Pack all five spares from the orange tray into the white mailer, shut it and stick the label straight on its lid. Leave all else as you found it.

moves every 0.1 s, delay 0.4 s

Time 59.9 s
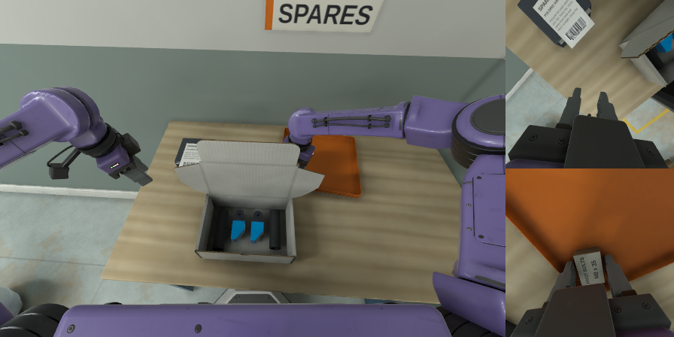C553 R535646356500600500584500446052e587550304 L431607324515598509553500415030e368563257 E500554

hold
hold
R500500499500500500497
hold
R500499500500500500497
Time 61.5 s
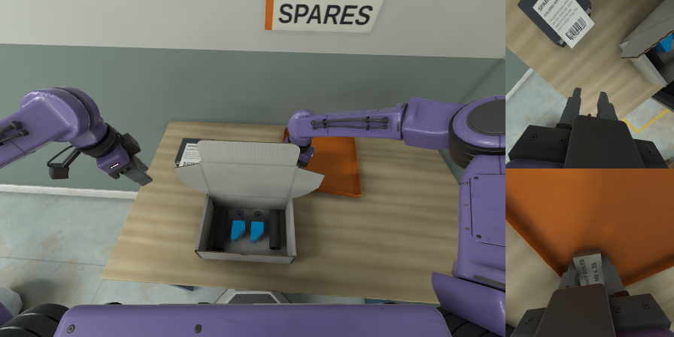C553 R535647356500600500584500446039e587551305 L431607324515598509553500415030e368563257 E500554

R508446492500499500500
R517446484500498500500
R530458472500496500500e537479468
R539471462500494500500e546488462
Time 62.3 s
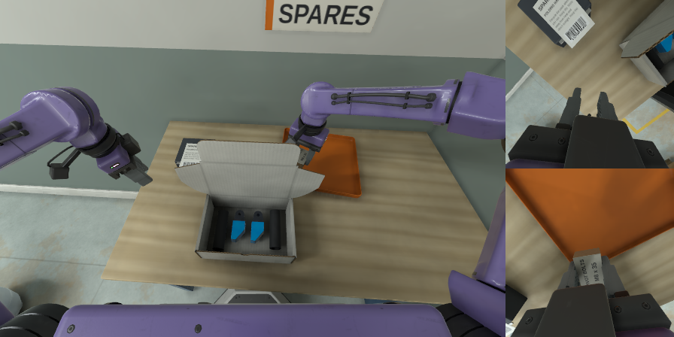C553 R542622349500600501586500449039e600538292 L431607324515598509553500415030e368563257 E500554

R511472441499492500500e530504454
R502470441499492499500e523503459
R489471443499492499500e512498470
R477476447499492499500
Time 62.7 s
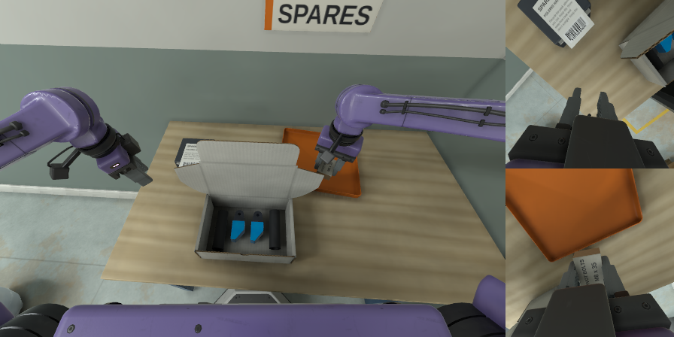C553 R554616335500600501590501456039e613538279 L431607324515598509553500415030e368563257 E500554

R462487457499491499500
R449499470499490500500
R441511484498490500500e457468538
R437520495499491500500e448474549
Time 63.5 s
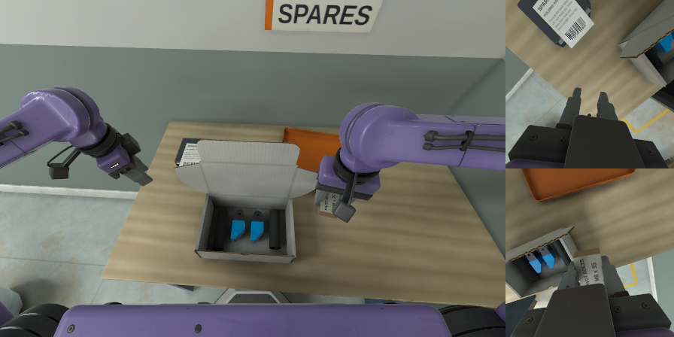C553 R540604303501600501597500476039e614530268 L431606324515598509553500415030e368563257 E500554

R439530503500493502500e438509536
R445535503500493501500e441515533
R460542503500495501500e453519527
R476545501e466521521
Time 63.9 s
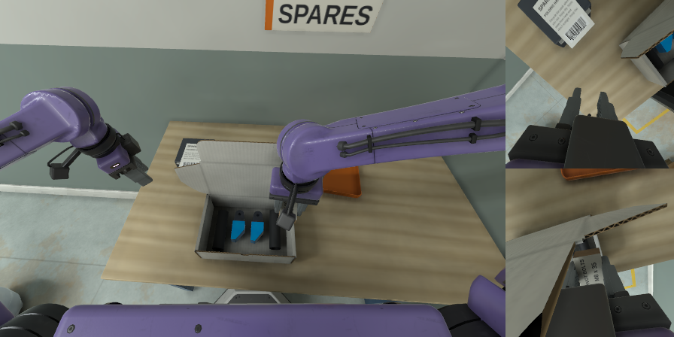C553 R518612303501600500599499485039e593524286 L431607324515599509553500415030e368563257 E500554

R490540500e480519515
R497532500
R500525500
R500520500
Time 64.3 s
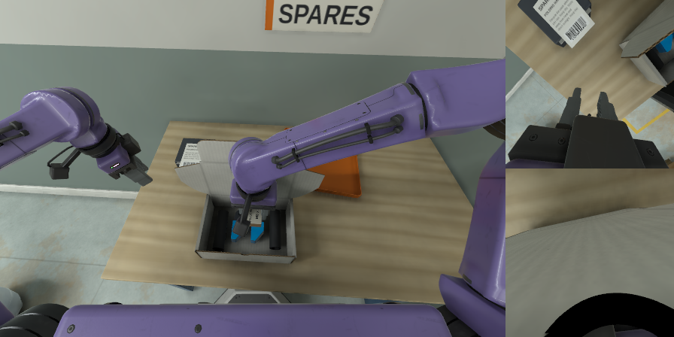C553 R498626305501600500600499493039e569530299 L431607324515598509553500415030e368563257 E500554

R500513499
hold
hold
hold
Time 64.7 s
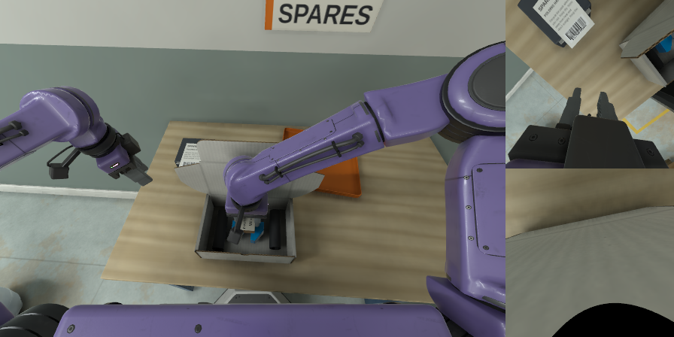C553 R497636305500600500600500493039e566534302 L431606324515598509553500415030e368563257 E500554

R500499500500500500509
hold
hold
R500500500
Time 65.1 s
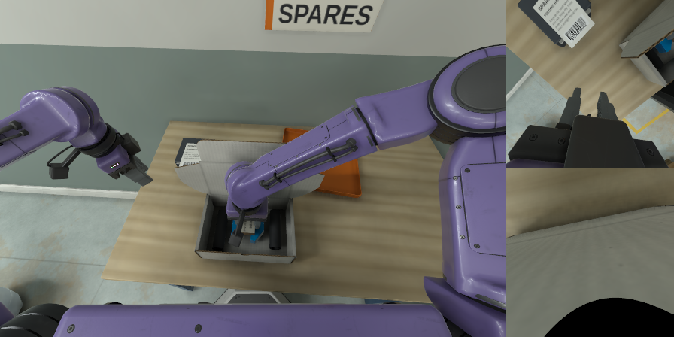C553 R497639305500600500600500493039e565535303 L431607324515598509553500415030e368563257 E500554

R500499500
R500494500
R500486500
R500476500e510491494
R500469500e513488492
R500465500e513487490
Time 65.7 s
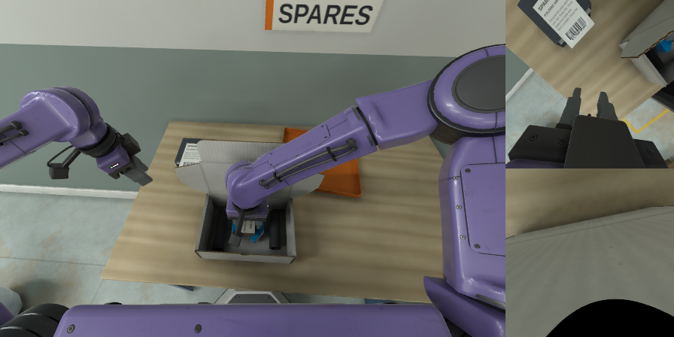C553 R497639305500600500600500493048e565534302 L431607324515598509553500415030e368563257 E500554

R501466500e511486489
R500472499e509489491
R500480500
R500489500
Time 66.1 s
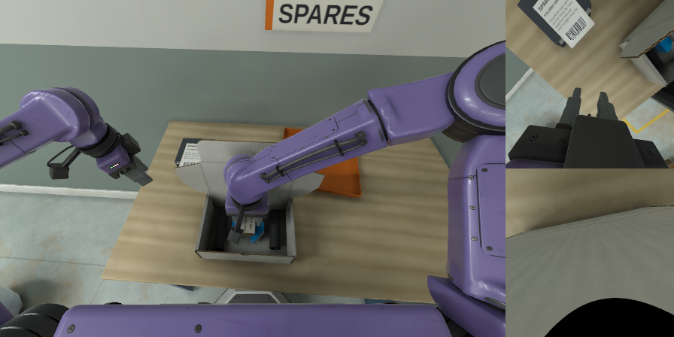C553 R497631305500600500600500493048e569531300 L431607324515598509553500415030e368563257 E500554

hold
hold
hold
B497500500
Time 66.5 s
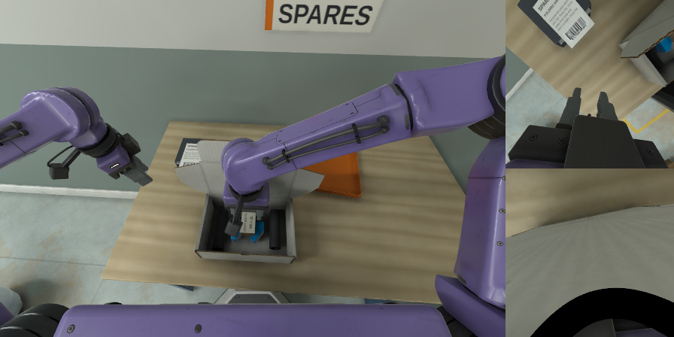C553 R497622305500600500600500493048e571528297 L431607324515598509553500415030e368563257 E500554

B488500498
B475500497
B462500495
B451500494
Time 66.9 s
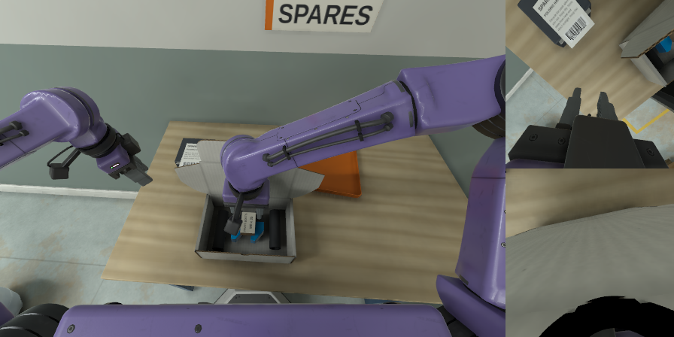C553 R497621305500600500600500493048e571527297 L431607324515598509553500415030e368563257 E500554

B443500492
B439501492
B437501491
B438500493
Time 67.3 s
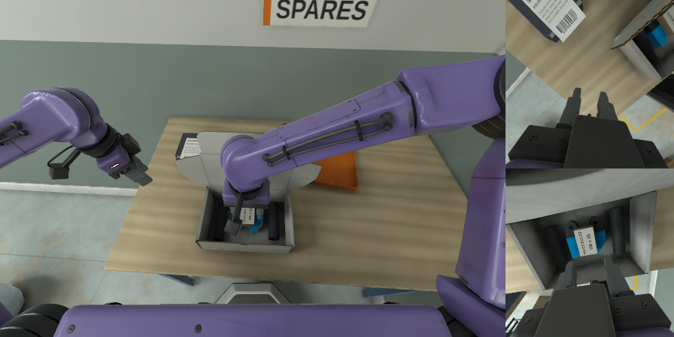C554 R497621304500600500600500493048e571527293 L431607324515599509553499415030e368563253 E500554

B442500495
B450500493
B460500493
B471500496
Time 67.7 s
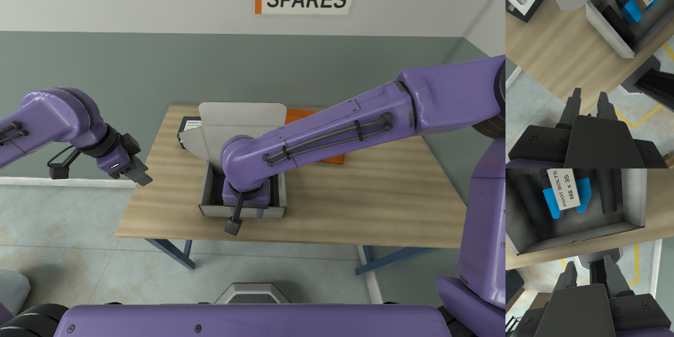C553 R497621305500600500600500493048e571527297 L431607324515598509553500415030e368563257 E500554

B484500498
hold
hold
hold
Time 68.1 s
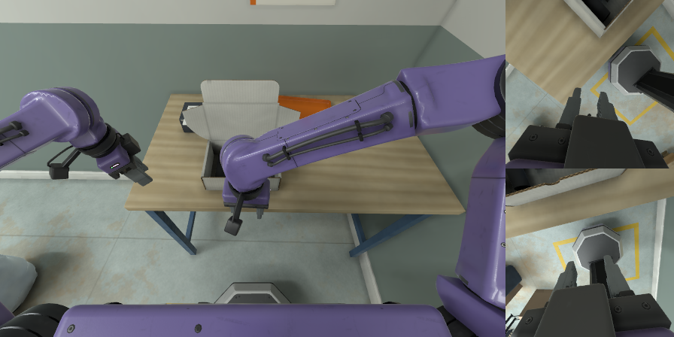C553 R497621305500600500600500493048e571527297 L431606325515598509553500415030e368563257 E500554

hold
hold
R503497504501497500497 L501499502500501499500
R506495511501494501500 L501498507500502498500
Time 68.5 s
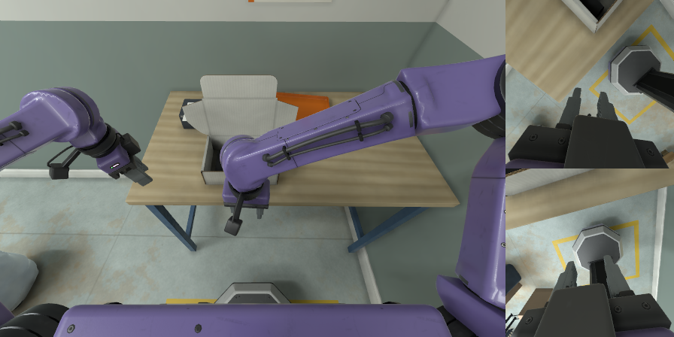C553 R497621305500600500600500493048e571527297 L431607324515598509553500415030e368563257 E500554

R511492520501489501500 L502498512501503498500
R515489525501485501497 L503496515501504497500
R519486530502481502500e528513501 L505495519502506496500
R520485533502480502497e530515501 L505494522502507495500
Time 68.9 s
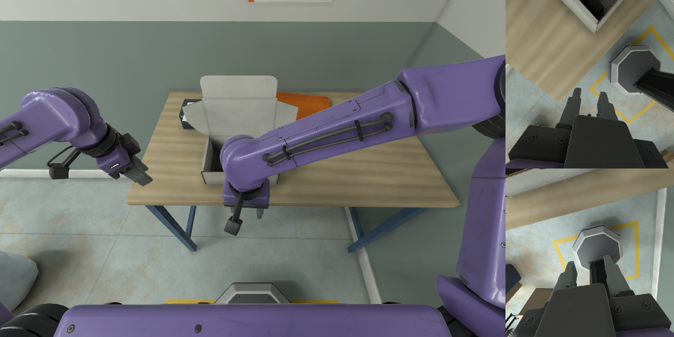C553 R497620306500600501600500495045e572527297 L432607325516598509552499415030e368563258 E500554

R521484535502479502500e529516500 L505494526502508494500
R521484535502479502497e526516500 L506493529502508494500
R521484535503478502500e524515499 L506493530502508493500
R521484535503478502497e521514499 L506492531503509493500
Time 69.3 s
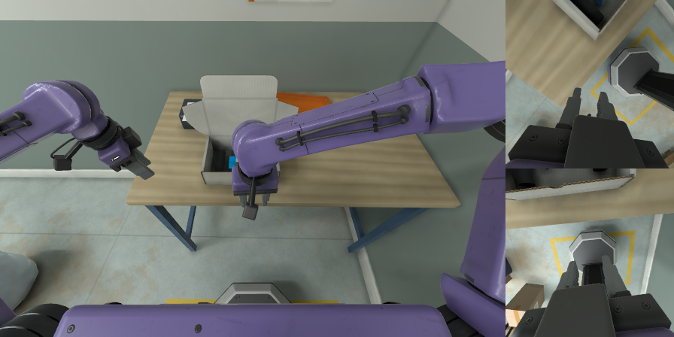C553 R502617313498600502599502511042e579530297 L432605329519598509548499412030e369561260 E500554

R521484535503478502500e518514499 L506492531503509493500
R521484535503479502497e516514499 L506492531503509493500
R520484535503479502500e513514500 L506492531502509493500
R521484535503479501500e510513501 L506492532502509493500
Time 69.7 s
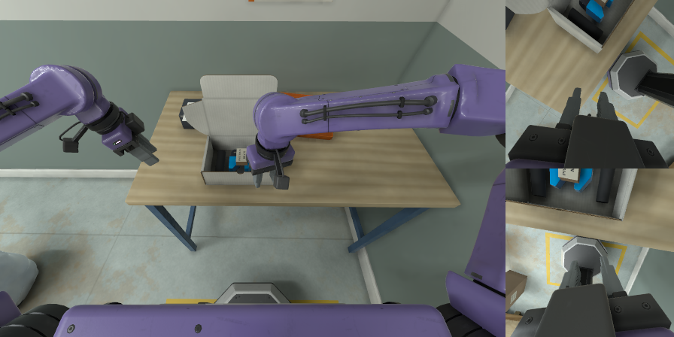C553 R510611327494600504592504540033e591537297 L435603340528595509538497408030e372558267 E500554

R520484535502478501500 L507492531502509492500
R521484535502478502500 L506492531503509492500
R520484534502478502500 L506492530503509493500
R521483534503478502500 L505493528503509493500
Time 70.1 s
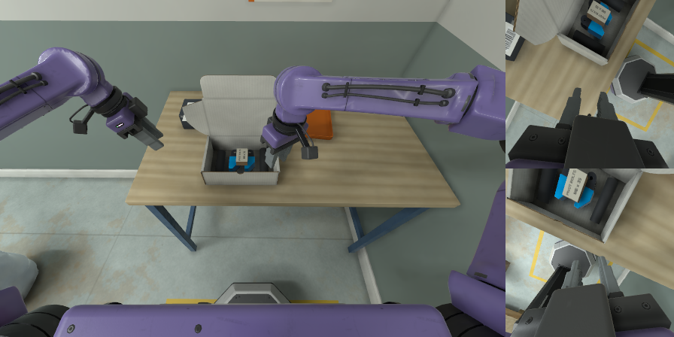C553 R516606338491599505580505559030e595541296 L436600350536593508528497404030e375557273 E500554

R521484534503479502500 L505494525503509493500
R520484534503479502500e497511506 L505495522502508493500
R518486532503479502500 L505496524502507494500
R516487530503478502500 L504498527501505496500
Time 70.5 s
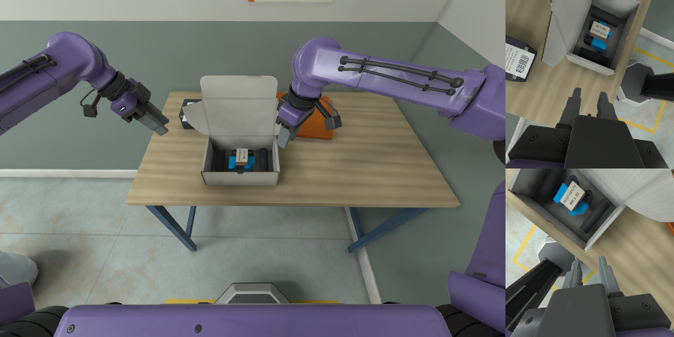C553 R524599351487599504559505581030e597545297 L439597362546588505515497401030e382556283 E500554

R514489532502479502500 L504500528501504497500
R512491535502480502500 L503501526501503498500
R508496537502482502500 L503502522502503498500
R503500535503483502500 L502502518501502498500
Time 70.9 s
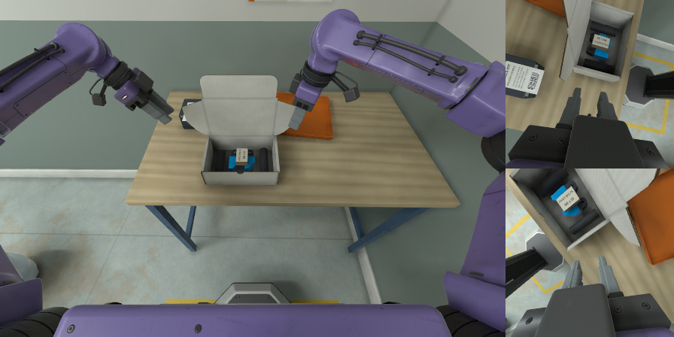C553 R530594362484599503539503592030e596548299 L440596369553585502506498400030e386556289 E500554

R499502528502487501500 L501502513501502498500
R498503519502490500500 L501502509
R499501510
hold
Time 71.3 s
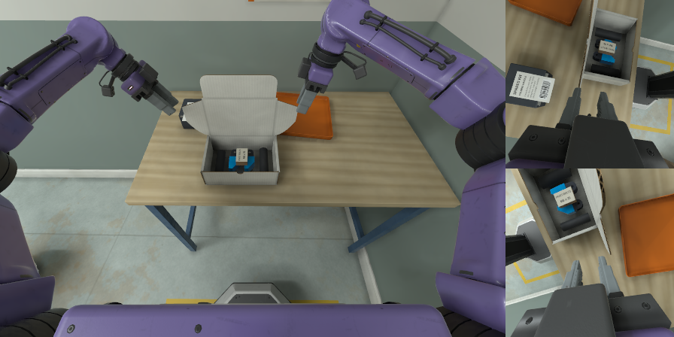C553 R535591375480598500512502599030e587551305 L442596380556583500501500400030e396557298 E500554

R500500501
hold
hold
R498508501e502506500 L504506501
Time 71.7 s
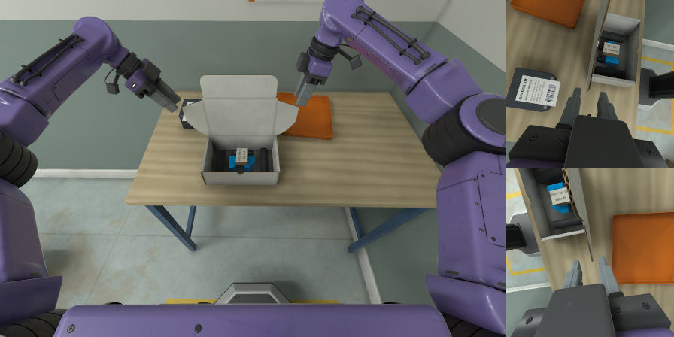C554 R535592382479598500501501600030e582552307 L442596382557582500499500400030e399558300 E500554

R496515501500500501500e503510501 L509513501
R495523501e503513502 L513520501
R495527501e503513502 L515523501
R495526501e502512502 L514521501
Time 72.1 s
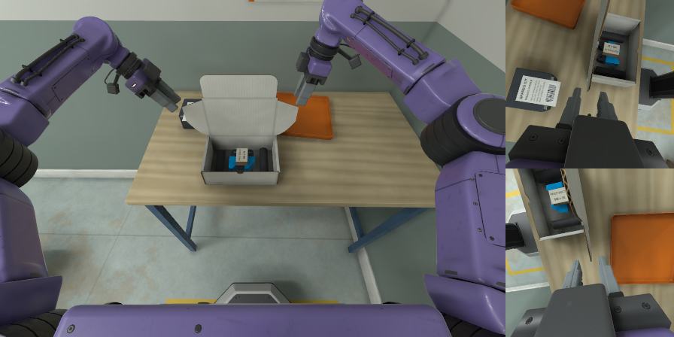C553 R535592382480598500501500600030e581553307 L442596383557582500500500400030e399558300 E500554

R496521500e501510502 L512517501e501511503
R498512500 L507511500e501507502
Le500505501
R500501500
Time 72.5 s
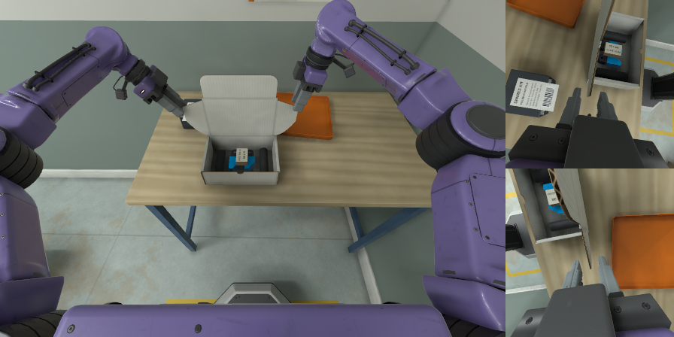C553 R533600383479598500500500600030e582557308 L446603383557582500499500400030e400561301 E500554

L500500500
hold
R500500500500500500495 L500500500500500500495
hold
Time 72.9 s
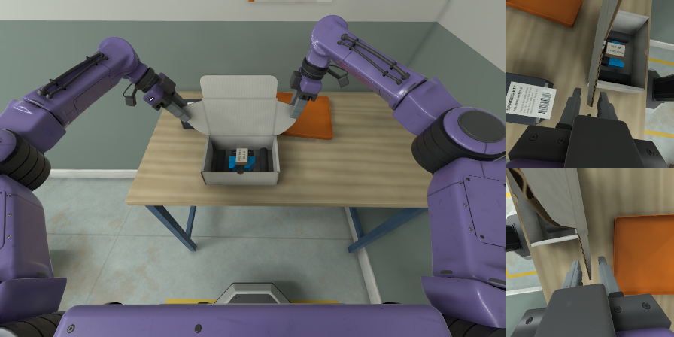C553 R532604383479598500501500600030e582559308 L449607383557582500499500400030e400563301 E500554

R500500500500500500495 L500499500500500500495
L500499500
R500500500500500500495 L500499500500500500495
hold
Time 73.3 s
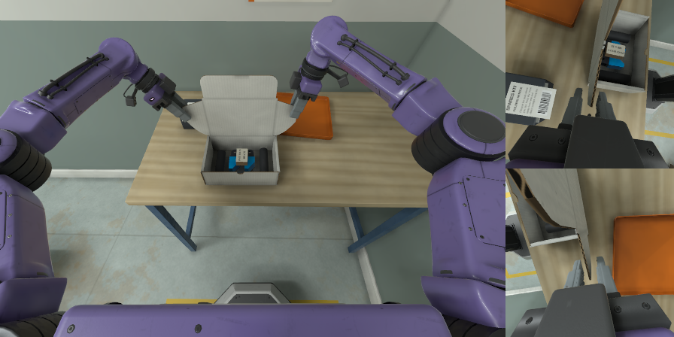C553 R532605383479598500501500600025e582559308 L449607383557582500500500400025e400563301 E500554

R500500499500500500495 L500500500500500500495
hold
R500499500500500500497 L500500500500500500497
hold
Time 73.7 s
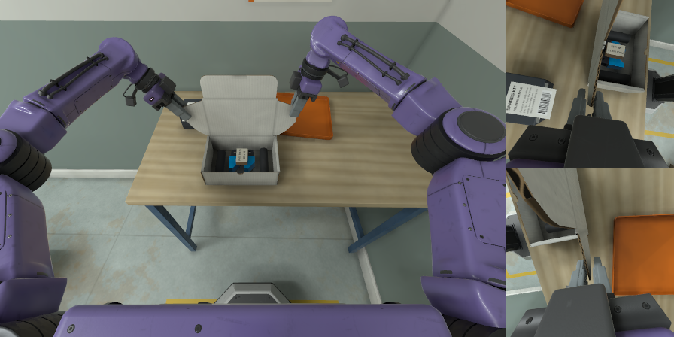C553 R532605383479598500501500600015e582559308 L449607383557582500500500400016e400563301 E500554

R500499500500500500497 L500500500500500500497
hold
hold
hold
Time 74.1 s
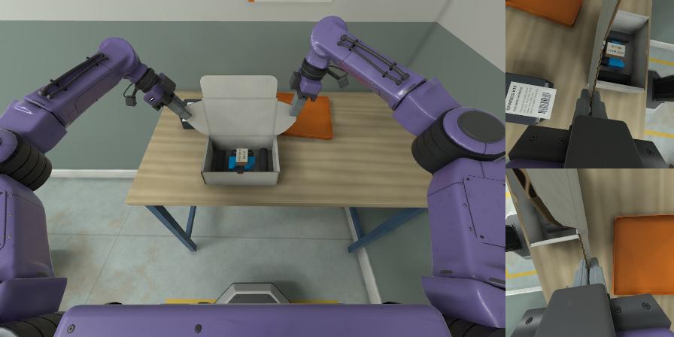C553 R532605383479598500501500600007e582559308 L449607383557582500500500400007e400563301 E500554

R500499500500501500500 L500500499
R500499498500503500500 L501500498500497500500
R500500496500507500500 L501500497500494500500
R500500494500511500500 L501500494500489500500
R499499492500515500500 L501500492500485500500
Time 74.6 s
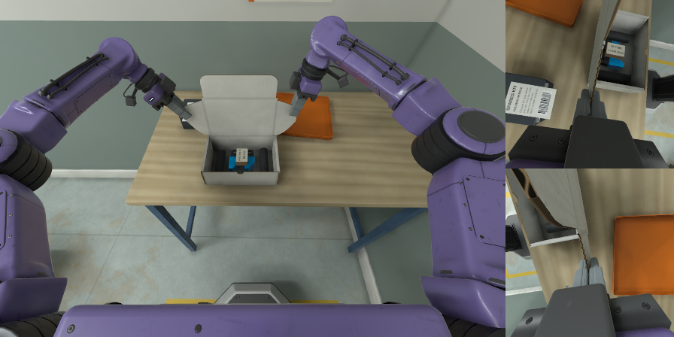C553 R532605383479598500501500600006e582559308 L449607383557582500499500400006e400563301 E500554

R499499491500519500500 L502500491500481500500
R498499490500521500500 L503500490500479500500
R497500490500522500500 L504500490500478500500
R495499490500522500500e510494494 L504500489500478500500
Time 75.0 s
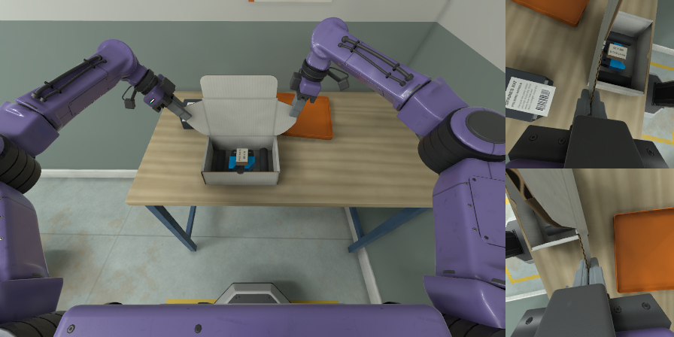C553 R532605381479598502510500600006e584558308 L449607382557582505508500400006e397562299 E500554

R494499490499522500500 L505500490500478500500
R493499490499522500500 L506500490500478500500
R493499490500523500500 L507500491500478500500
R492500490500523500500 L508500491500478500500
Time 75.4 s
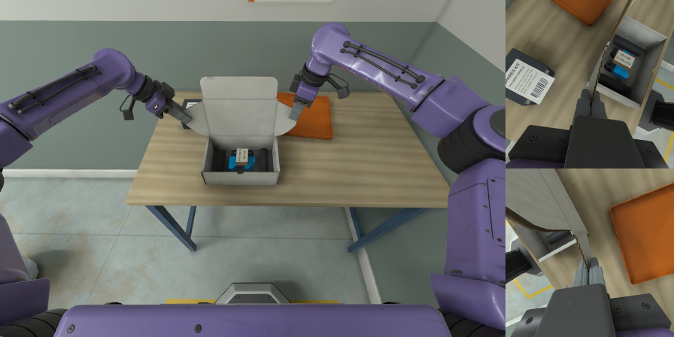C553 R532605378480598508535500594006e589555305 L449607379554582519533500406006e389560292 E500554

R492500491501522500500 L509500491501478500500e495489490
R491500491501522500500e501491497 L509500491502478500500e496489491
R491500491502522501500 L509501491503478500500e498489493
R490501490503522501500 L509502491503478500500
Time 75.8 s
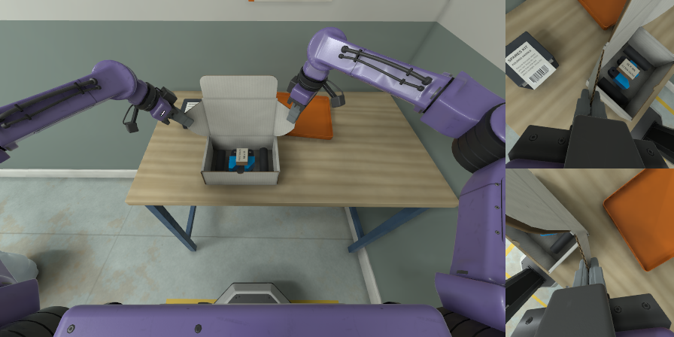C553 R530604374484598513562500579006e592551303 L451607375546582534560500420006e383555285 E500554

R490502490504521501500 L509502491504478500500
R490502490505521501500 L509503491505478499500
R490503491506521502500 L510504491506478499500
R490503491507521502500 L510505491506479498500
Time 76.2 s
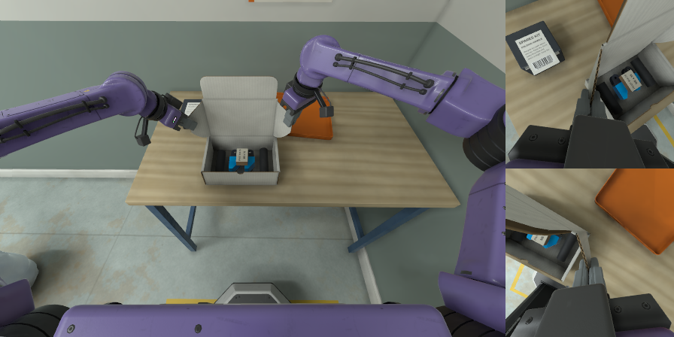C553 R527605371488597519581498559006e593548301 L454607372535580548579502439006e382551282 E500554

R490504490508521502500e497489496 L510505491507479498500
R490505490508520503500 L509506492508480498500
R489506491509520503500 L509507492509480497500
R490506491510519504500 L509508493510480496500e515500517
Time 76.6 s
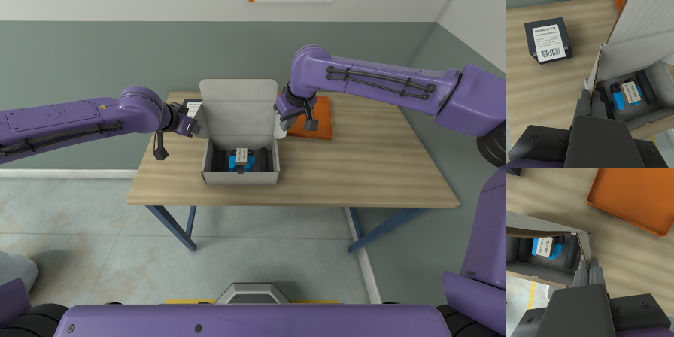C553 R524606368492596527592497539006e593545300 L457608369523577560591503460006e383548281 E500554

R490507491511519504500 L509509493511481496500e517502519
R491508491512518505500 L509510493512482496500e520504522
R491509491513517505500 L509511493513483495500
R492510491515515505500 L508512493515484495500
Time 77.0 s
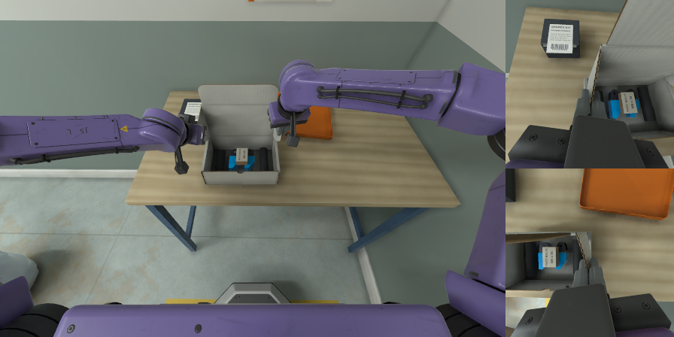C553 R521607365497592539599497514006e592540298 L460609365510570571599503484006e387544284 E500554

R493513490517513505500e487493501 L507514493517487495500
R495515490518510505500 L505516493518490496500
R497517490520506503500 L504518493520495497500
R498518490521502502500 L502519494521498498500
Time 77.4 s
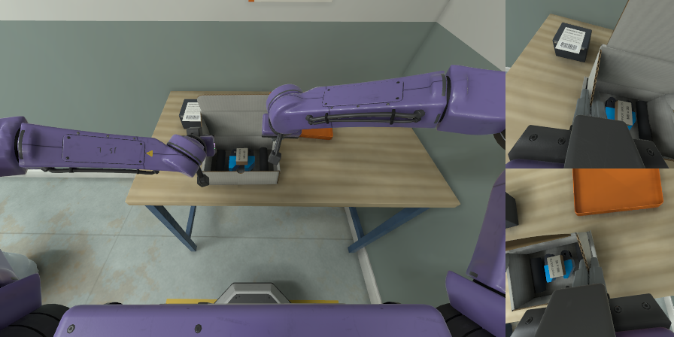C553 R518611362502585553600502492006e588536297 L463613363497558582600498506006e393545291 E500554

R499518491520500501500 L501519495521500499500e508539515
R499517492518500500500 L501518496519500500500e505542512
R499514495515500500500 L500515498515500500500e505539508
R499510496512500500500 L500512499511500501500e501531504
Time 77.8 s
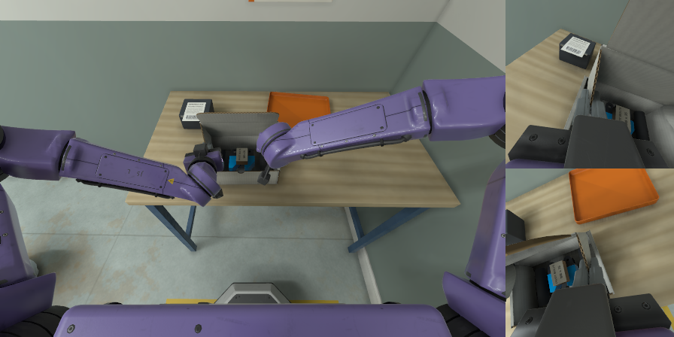C553 R516616358505571571598510483006e583534298 L465617360490538592598490515006e400551299 E500554

L500507500507500501500
hold
R500500500
R500500500500500500500
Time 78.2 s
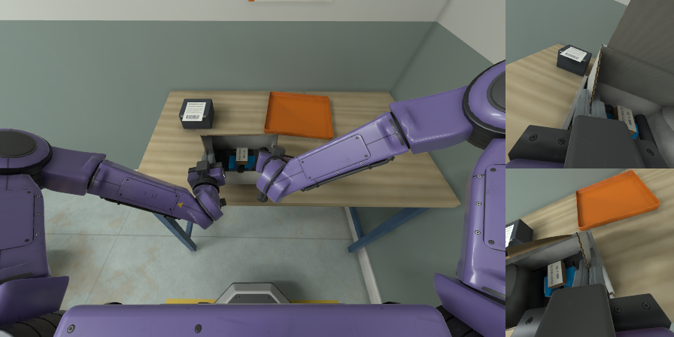C553 R516621356505554584598514486006e577536301 L465623358490517598598486513006e402564303 E500554

hold
L500502501
R500499500500500500540
R500499500500500500540
R500499500500500500540
R500501500500500500521
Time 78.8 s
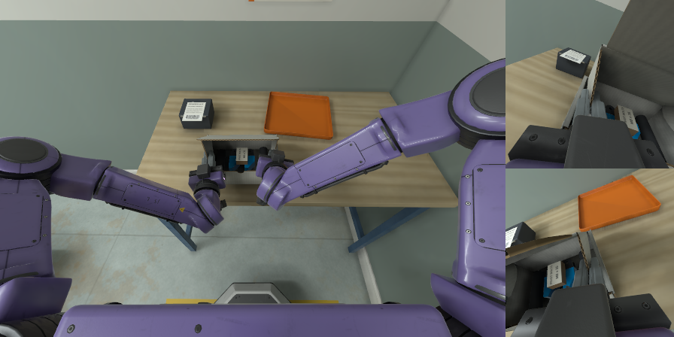C553 R516622355505550586598514486006e575537303 L465624357490513599598486512006e402569303 E500554

R500501500
hold
R500499499
R500495492
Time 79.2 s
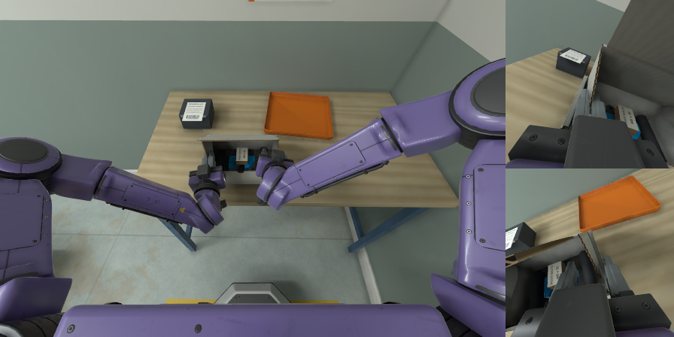C553 R516622355505550586598514486060e575537303 L465624357490513599598486512006e402569303 E500554

R501490485499499500500
R507487482498496497500
R514485483497492495500
R523487488495488492500
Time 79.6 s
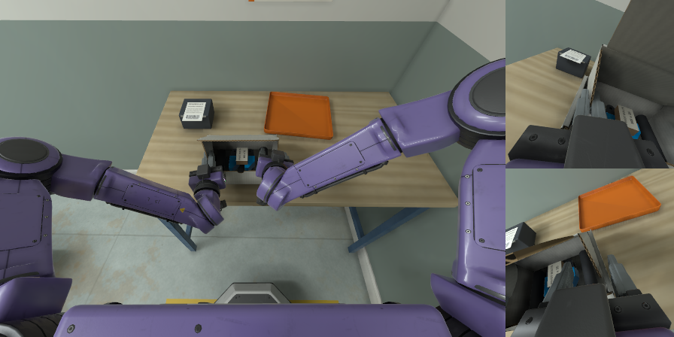C553 R516622355505550586598514486060e575537303 L465624357490513599598486512006e402569303 E500554

R529488492493485490500
R531488496492483488500
R529486497492482488500
R524484498492482488500
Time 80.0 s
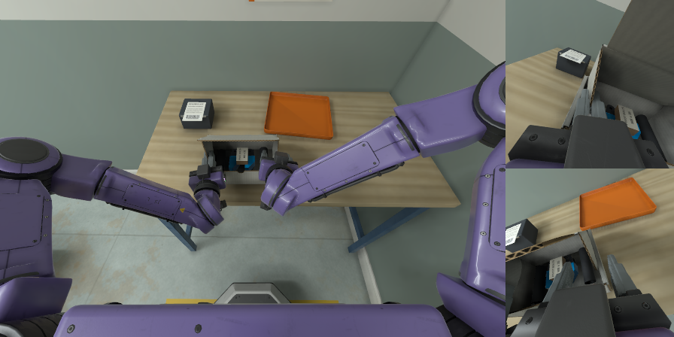C553 R519617349501552585599510492060e583532297 L465624357490513599598486512006e402569303 E500554

R519482499492482488500
R513481501492483488500
R509480501492483488500
R506479502492482487500e503482474
